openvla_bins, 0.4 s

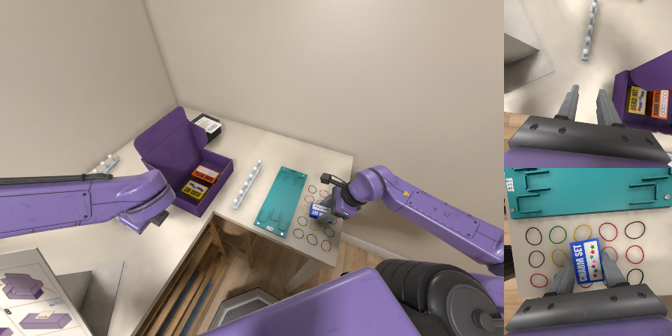R 245 148 624, -29 53 79, 32 -73 61, 49. L -277 128 484, -45 39 80, 43 -70 58, 35. Base. Head -18 50. Camera 594, 0 -64 -77

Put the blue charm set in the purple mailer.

127 110 106 128 128 128 128 128 128 128 128 128 128 94 128 128 128 128 128
